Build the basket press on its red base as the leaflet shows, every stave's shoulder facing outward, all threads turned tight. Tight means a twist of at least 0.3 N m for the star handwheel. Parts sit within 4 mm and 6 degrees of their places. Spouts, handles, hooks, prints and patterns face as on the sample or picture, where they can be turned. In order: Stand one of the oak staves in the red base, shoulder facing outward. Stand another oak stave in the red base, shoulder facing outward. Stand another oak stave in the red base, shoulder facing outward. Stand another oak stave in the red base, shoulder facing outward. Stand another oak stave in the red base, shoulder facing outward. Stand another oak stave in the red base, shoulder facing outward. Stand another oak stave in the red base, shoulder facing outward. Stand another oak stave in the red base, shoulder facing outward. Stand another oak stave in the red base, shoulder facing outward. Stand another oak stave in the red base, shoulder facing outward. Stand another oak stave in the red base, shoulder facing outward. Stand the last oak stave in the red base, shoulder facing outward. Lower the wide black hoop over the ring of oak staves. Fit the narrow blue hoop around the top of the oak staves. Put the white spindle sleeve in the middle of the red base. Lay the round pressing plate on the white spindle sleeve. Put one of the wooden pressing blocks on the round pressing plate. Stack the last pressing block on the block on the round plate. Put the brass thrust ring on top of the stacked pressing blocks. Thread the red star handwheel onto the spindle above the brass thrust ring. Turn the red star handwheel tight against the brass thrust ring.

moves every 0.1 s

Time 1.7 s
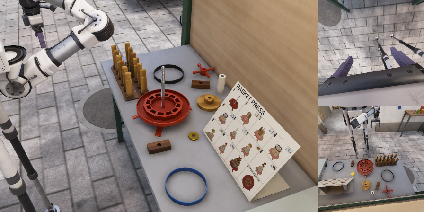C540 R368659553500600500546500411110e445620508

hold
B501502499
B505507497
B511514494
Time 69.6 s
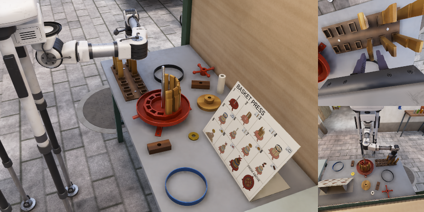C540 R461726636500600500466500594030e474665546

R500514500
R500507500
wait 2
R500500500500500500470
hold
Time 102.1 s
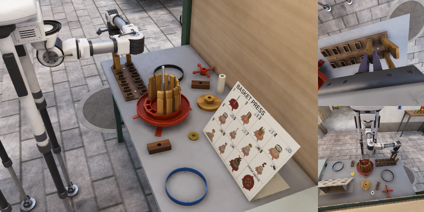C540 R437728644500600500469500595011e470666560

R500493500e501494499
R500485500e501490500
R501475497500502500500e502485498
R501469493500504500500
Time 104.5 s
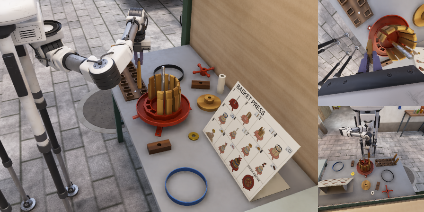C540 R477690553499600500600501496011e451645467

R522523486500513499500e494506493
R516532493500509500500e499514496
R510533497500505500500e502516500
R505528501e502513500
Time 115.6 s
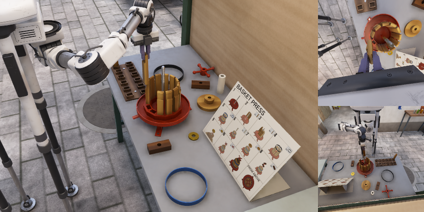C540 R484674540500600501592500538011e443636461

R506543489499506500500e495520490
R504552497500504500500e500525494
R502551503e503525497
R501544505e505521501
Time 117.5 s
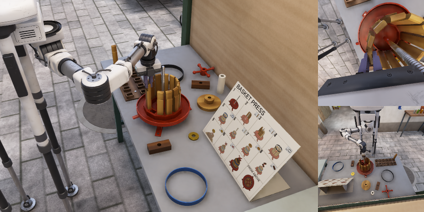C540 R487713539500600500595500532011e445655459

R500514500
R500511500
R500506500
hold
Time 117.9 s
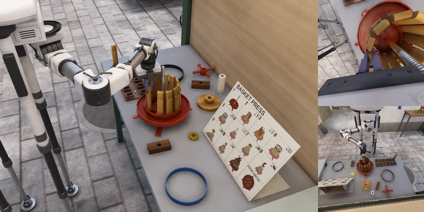C540 R487717539500600500595500532011e445657459

hold
hold
R500500500500500500519
hold
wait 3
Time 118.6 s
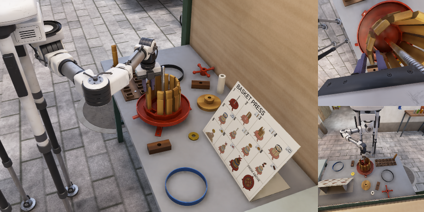C540 R487717539500600500595500532030e445657459

hold
R500496500
R500490500
R500482500e499487499
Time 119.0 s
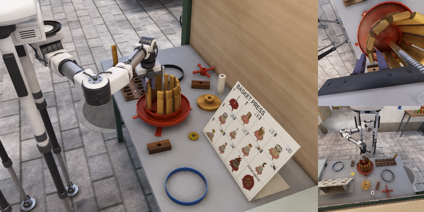C540 R487715539500600500595500532030e445657459

R499474501500499500500
R496473507500497500500
R493481516500494500500
R488491527500490500500
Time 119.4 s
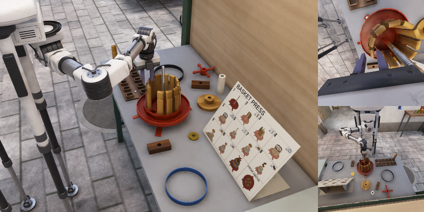C540 R485705543500600500593500536030e446651461

R482498538500485500500e522498521
R478501547500482500500e528497530
R476503552500481500500e531499536
R475503553500480500500e531500541
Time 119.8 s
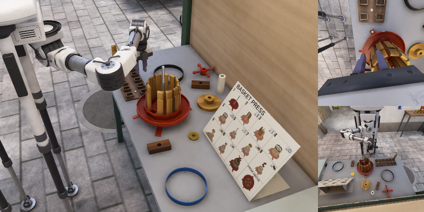C540 R476705562500600500581500558030e458650473

R475503553500479500500e530501546
R475503554500479501500e528499549
R475502554501480501500
R475502554501480500500
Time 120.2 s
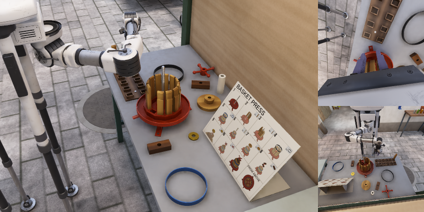C540 R465706586500600500559500581030e470650495

R475502554500480500500
R475503553500480500500e513501559
R475503553501480500500e508499558
R475503554501480500500e504501559
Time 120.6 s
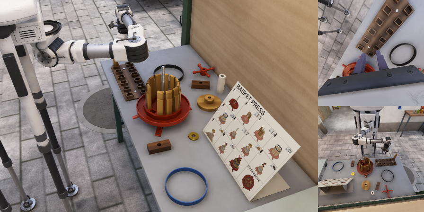C540 R454707609500600500532500595030e476651521

R475502554500480500500e500501559
R475503554500479500500e495502560
R476503554501479500500e491502557
R476502553501480500500
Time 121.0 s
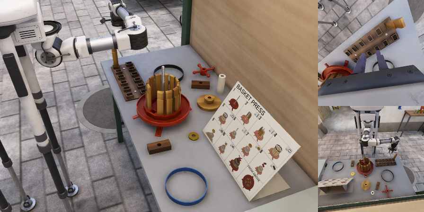C540 R443709633500600499501501600030e474651548

R476502552501481500500
R478503547501483500500
R482504539501485500500e483500538
R487508529500489500500e486502528
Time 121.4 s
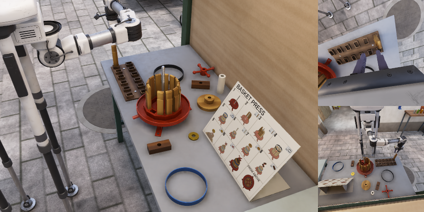C540 R433710653499600500475500597030e466653569

R492515520500493500500e490508519
R496518511501496500500
R499515504
R500509501
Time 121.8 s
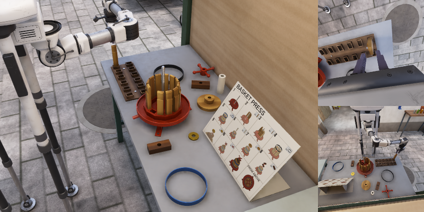C540 R431716659500600500468500595030e464656574

R500504500
hold
hold
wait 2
R500505500500499500500
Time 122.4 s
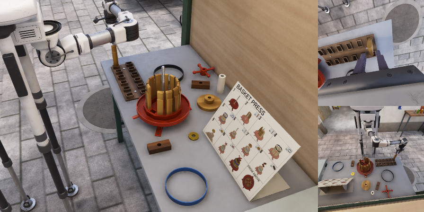C540 R431717659500600500468500595030e464657574

R500512499
R500519499500499500500
R500522500
R500519500e499507501
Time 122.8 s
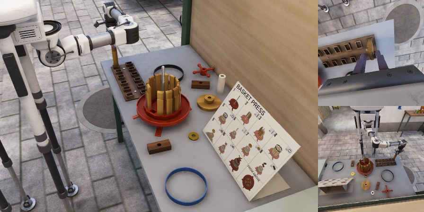C540 R431723659500600500467500594030e464661574

R500513500
R500506500
R500502500
hold
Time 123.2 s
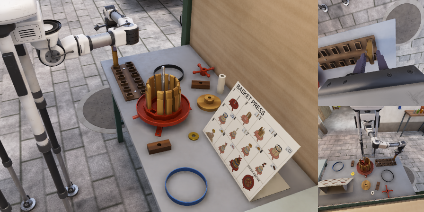C540 R431728659500600500467500594030e463662574

R500500500500500500470
hold
hold
hold
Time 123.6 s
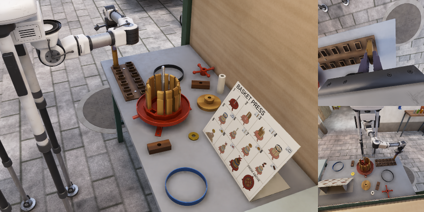C540 R431728659500600500467500594011e463662574

hold
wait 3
R500493500
R501486500
R501476498
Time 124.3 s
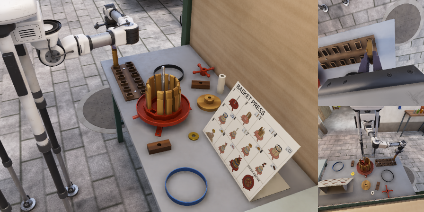C540 R431725659500600500467500594011e463661574

R502470494500501500500e504483495
R504472485500503500500e508483486
R507478474500506500500e512488477
R510482460500509500500e517489463
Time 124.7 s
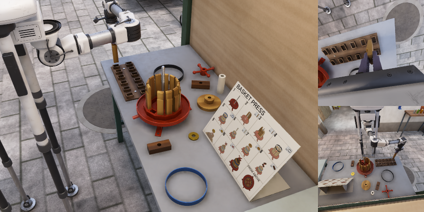C540 R432715654500600500470500595011e467655568

R512483450499510500500e519492453
R514483444499511500500e518491446
R514483442499512500500e515490442
R514483442499513501500e510489442
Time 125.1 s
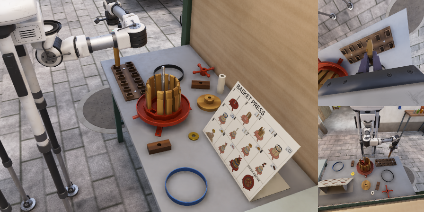C540 R439707629500600501488499599011e474651546

R515483442499513501500e506491440
R516482442500512500500e502493436
R517482442500512500500e497494435
R519483443499512500500e492495436
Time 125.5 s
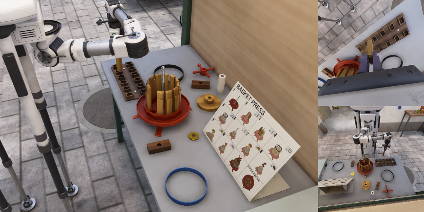C540 R445699604500600501506499600011e475647518

R520483444499513500500e486493438
R521482445499513500500e482496437
R523482445499513500500e477497437
R525483445500512500500e472499441
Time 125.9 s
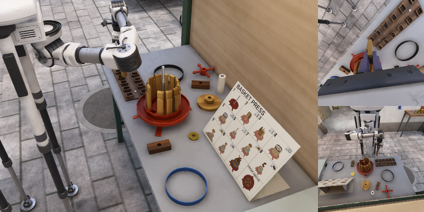C540 R454691580500600500525500597011e468645491

R527483446500512500500e468497445
R528482447499512500500e462482449
R528482448499513500500e461482455
R529482449500513500500e461486461
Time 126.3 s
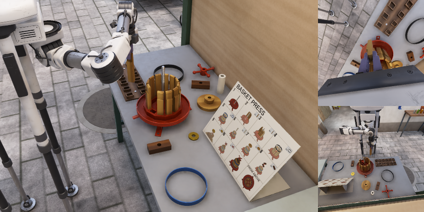C540 R466684557500600500543500590011e452641468

R530484449500512500500e460482467
R529488451499512500500e465487474
R528494456499511500500e475498481
R526505464500509500500e483506486
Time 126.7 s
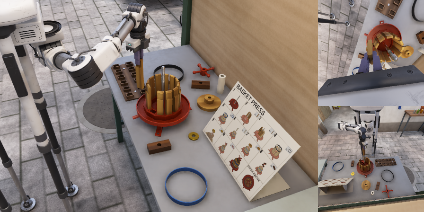C540 R479679535500600500558500581011e438637456

R523517473500508500500
R519531483500506500500
R516540492500504500500
R511543500e506520501
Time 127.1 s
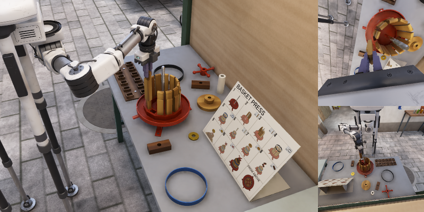C540 R487688527499600501565500576011e436645453

R507541505e507518502
R505534506e506515502
R504526506
R502517504
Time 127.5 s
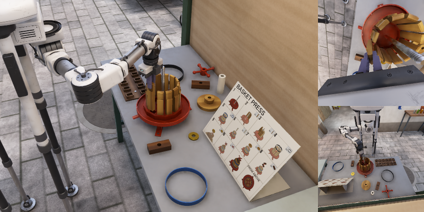C540 R490706529499600500566500575011e439651454

R501510502
R500505501
hold
hold
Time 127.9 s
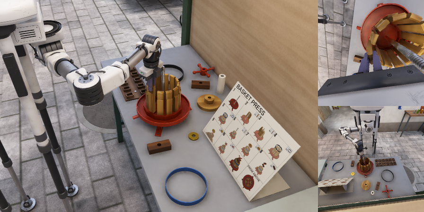C540 R490709529500600500566500575011e439653455

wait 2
R502500502
R503501504
R503502504
R503503503
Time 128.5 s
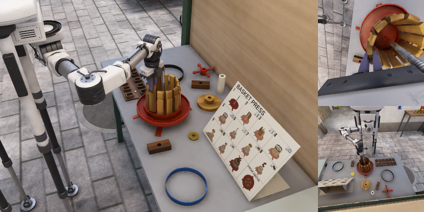C540 R491709530500600500566500575011e440653456

R502505502
R500507501
R500511501
R500514501
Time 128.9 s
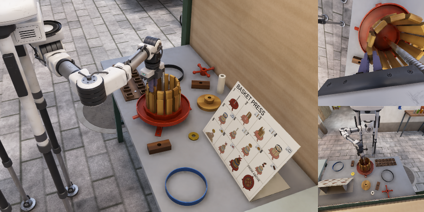C540 R492712531500600500566500575011e441655456

R500514500
R500511500e500502500
R500506500
R500502500
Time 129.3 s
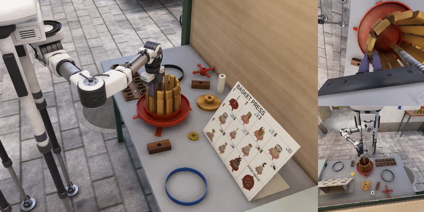C540 R492717531500600500566500575011e441657456

hold
hold
R500501500500501500519
hold
hold
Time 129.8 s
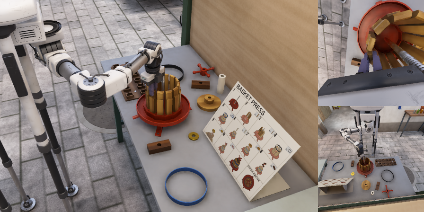C540 R492717531500600500567500575011e441657456

hold
hold
hold
R500496500
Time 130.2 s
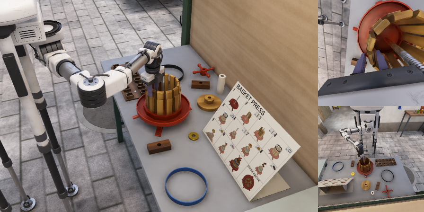C540 R492718531500600500567500575030e441657456

R500491500
R500481500
R500470501
R499467506
